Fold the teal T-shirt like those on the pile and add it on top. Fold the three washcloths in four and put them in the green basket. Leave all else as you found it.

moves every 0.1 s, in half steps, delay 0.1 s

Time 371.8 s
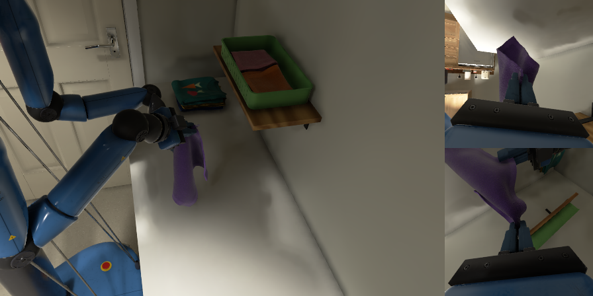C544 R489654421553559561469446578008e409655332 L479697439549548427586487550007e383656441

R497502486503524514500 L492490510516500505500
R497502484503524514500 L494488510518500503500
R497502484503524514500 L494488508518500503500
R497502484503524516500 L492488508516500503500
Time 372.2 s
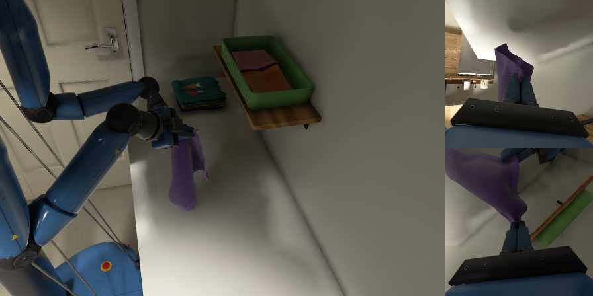C544 R489655417556563554488442580006e410655332 L477695441548557434586484548007e380656440

R497502484505524516500 L492486510516498503500
R497502484503524514500 L492486510516498503500
R497504482503524514490 L492486508516500503500
R497504484503524516500 L492486506518500503500
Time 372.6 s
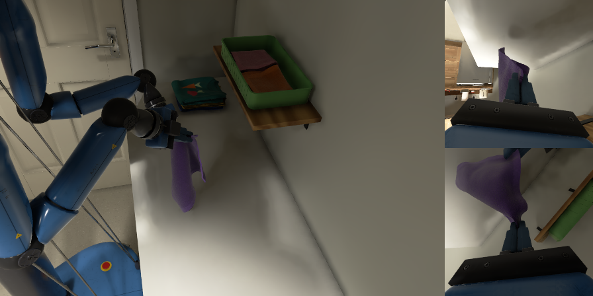C544 R488656413558568544513439578005e411656333 L475691443547567443586479546007e378655438

R495506484503524516500 L492486506518500503500
R495508484503524514500 L492484508516498503500
R495510482503524514500 L492482508518498503500
R493510480503524514500 L490480506522498503500
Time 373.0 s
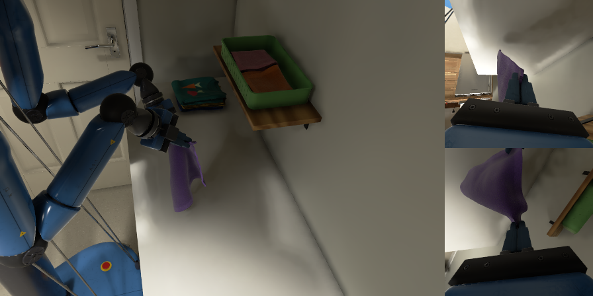C544 R487657410557573537531439573005e412656334 L473688445546575452586475545007e375655438

R493512480503524514500 L490480504522498503500
R493514480503524516500 L490480504522498503500
R493514480503526516500 L490478504522498503500
R493516480503526514500 L490478504522500503500
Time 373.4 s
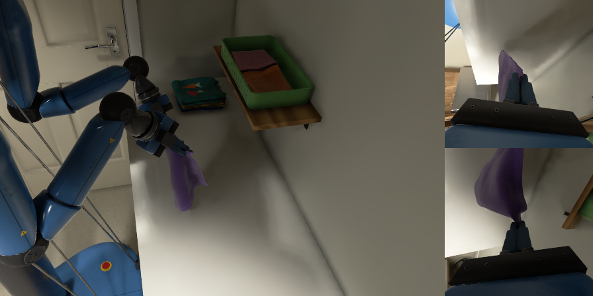C544 R485661405555579527553442562005e413656334 L471683446545584468586469541007e372655438

R493518482503524514500 L492480504522500503500
R493520482505524514500 L492480502522498501500
R493522482505524514500 L492480500522498501500
R491526482503524514500 L492478500524498503500
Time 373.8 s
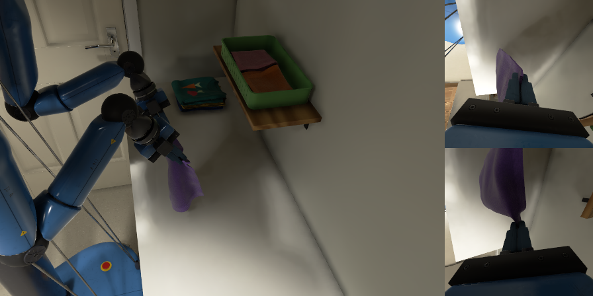C544 R484665401551584521567446550005e412656334 L469679446544588482586465537007e370654440

R491530482503526514500 L494478500526500503500
R493532482503526514500 L494478498526500503500
R493536484503524516500 L494480496526500503500
R493534486505524514500 L496480496526500503500
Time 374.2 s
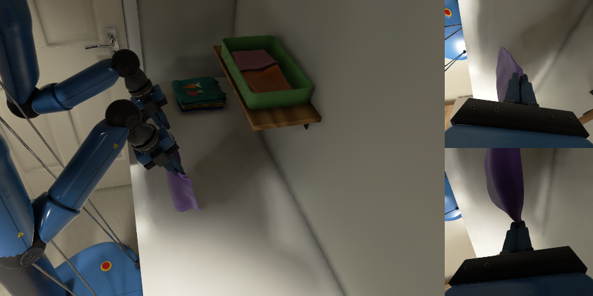C544 R482672397544588514581454535005e411656333 L468674446542591500587460529007e371655443

R495528488504520510500 L498484496520500501500
R496520490502514508500 L498490498514500501500
L498494498508500500500
R498502498502502502500
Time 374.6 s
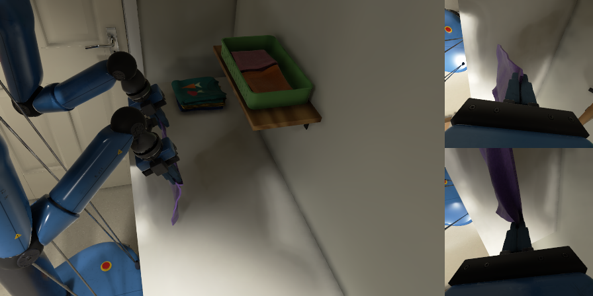C544 R481677395540591511587458525005e411656333 L467672445541591511587458525007e373655445

hold
hold
hold
hold
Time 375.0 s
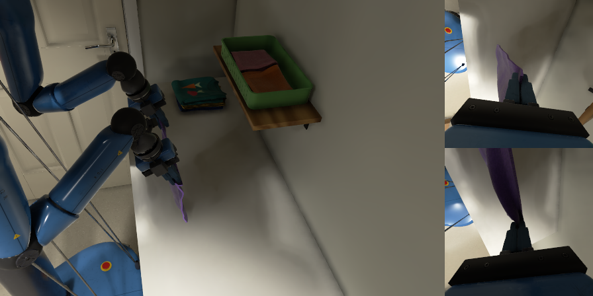C544 R481677395540591512587458525005e410655332 L467672445541591511587458525007e373655445

hold
hold
hold
hold
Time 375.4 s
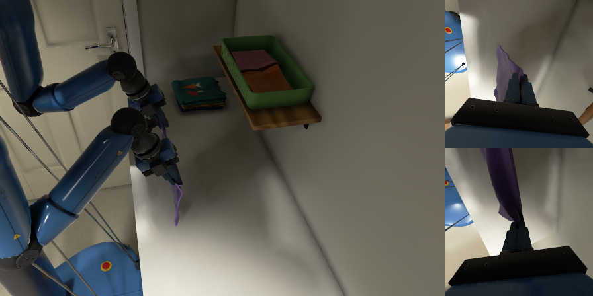C544 R481677395540591512587458525005e410655332 L467672445541591511587458525007e373655445

hold
hold
hold
hold
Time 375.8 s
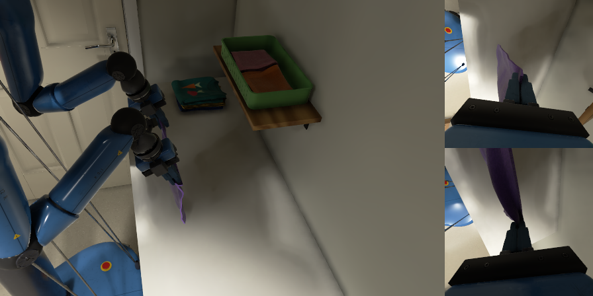C544 R481677395540591512587458525005e410655332 L467672445541591511587458525007e373655445

hold
hold
hold
R502508500 L502510502
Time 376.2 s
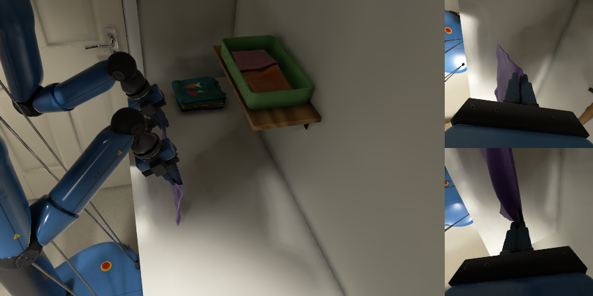C544 R481677395540591512587458525005e410655332 L467672445541591511587458525007e373655445

R504516502 L502522502
R506524502 L504532502
R508530502 L508540502502500502500
R514532503498502500500 L514542505
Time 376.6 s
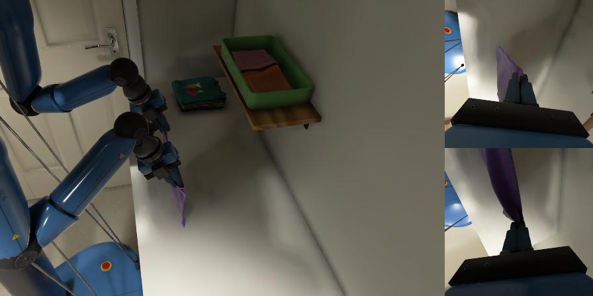C544 R483683396540591511587458525005e410655332 L469680446540591512588459524007e371655445

R520532505 L520538505
R526530507 L526534507
R532526507 L532530509
R536522510 L536526510
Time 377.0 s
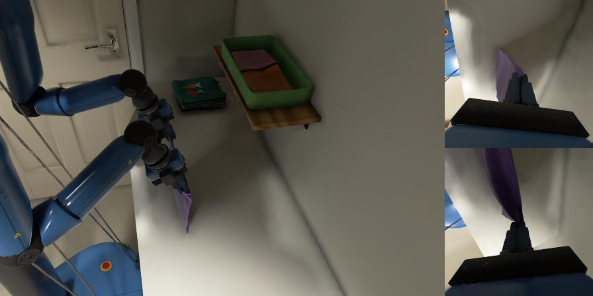C544 R488689397540591510588458524005e412656335 L474687447540591512588459524007e374655445

R536522510 L538524510500500502500
R534522510500500502500 L537524512
R534524510 L537524512
R536522510500500502500 L536522510498500502500
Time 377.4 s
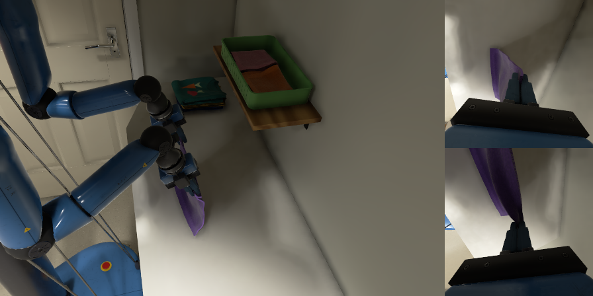C544 R496694399539591510588459525005e416656339 L483693449539592511588460525007e382656444

R536522510 L536522510
R536524510500500502500 L536524510500500502500
R536524510500500502500 L536524510
R534522510 L537524512500500502500
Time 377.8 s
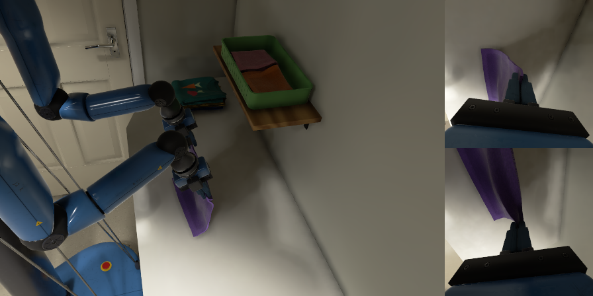C544 R504700402538592510588461525005e421656344 L491698452537592511589461525007e390656444

R536522510500500502500 L535524512
R536524510500500504500 L536524510500500502500
R534524510 L536524510
R534522510498502502500 L536522510500500502500
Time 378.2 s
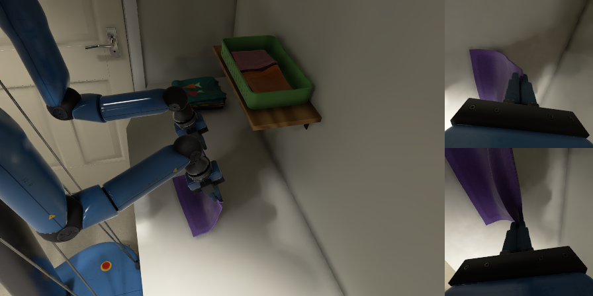C544 R512705404536593510589462525005e428655349 L499704454536593511589463525007e399655444

R536522510498502502500 L536524510
R536524510500500504500 L536524510498500502500
R534526510 L534526510
R528528507 L528528507
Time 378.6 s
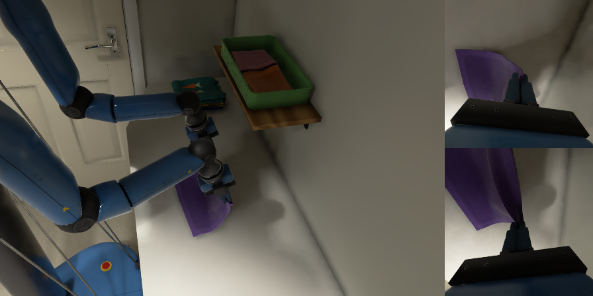C544 R521712406535593509590464525005e435653353 L508710457534594510590465526007e407654445

R518530505500500498500 L516528505502500498500
R496522498502500492500 L492522498502500492500
R476514493505500486500 L470514491505500486500
R466512490505500484500 L457512488505500484500
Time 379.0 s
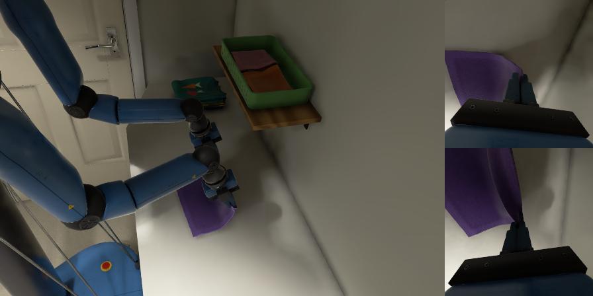C544 R520716406540591511588459525005e433654352 L507715456539591511588460525007e404655445

R464514490505500486500 L457512488503500486500
R466516490503500488500 L460516490503500488500
R470518491503502488500 L466518490505502488500
R476516495502502490500 L474516493502502490500
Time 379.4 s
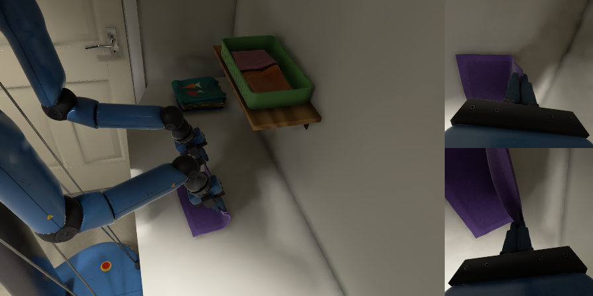C544 R513720404548587513583450524005e424656346 L497718454548587514584450523007e390656444

R484510495502500494500 L480510495502500492500
R490504498502500496500 L488506497
hold
hold
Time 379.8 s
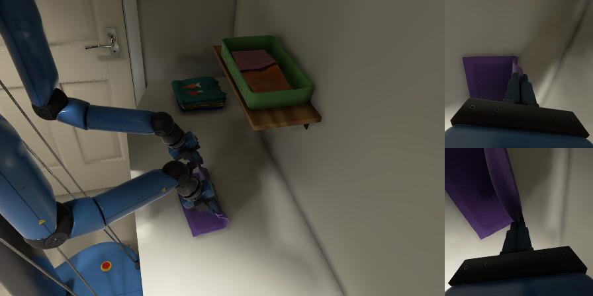C544 R510721403551585514582447523005e421656344 L495720453551585515582447523007e386656444

hold
R498506498500498498500 L496504498500500498500
R494510496500498496500 L490510496500498496500
R488514495502498494500 L482516493500498496500
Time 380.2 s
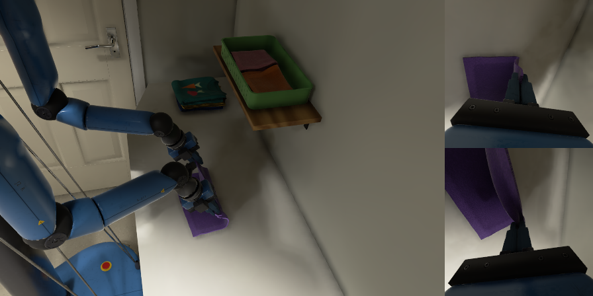C544 R510723403552584514581446524005e420656343 L494721453552584515581446523007e385656444

R486516495502496492500 L478520491502496494500
R484520493502496492500 L478520491502496492500
R486520495504496492500 L478520491502496492500
R488522495502496494500 L480522493502496492500
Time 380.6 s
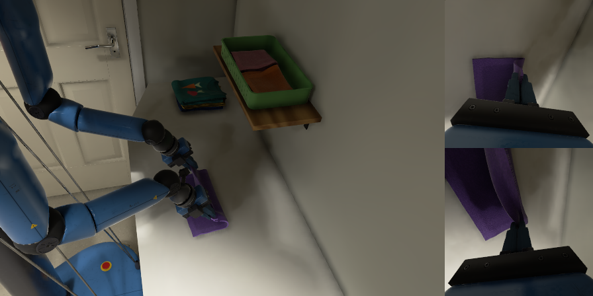C544 R507727402556581518577441525005e417656340 L489726451555581518577442525007e380656444

R488524495502496494500 L480526493500498494500
R488522495502496494500 L482526493500498494500
R488524495502498494500 L484526493502498494500
R488524495502498494500 L484526493502498496500
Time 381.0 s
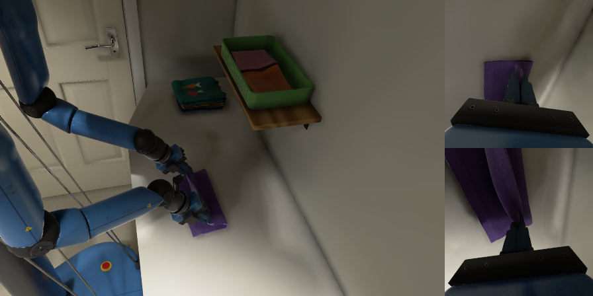C544 R504732401559578520574438525005e415656339 L485731449559578520574438525007e377655445

R488524495 L484526493500498496500
R492518496500498496500 L486522495500498496500
R496512498 L490514496
L496506498
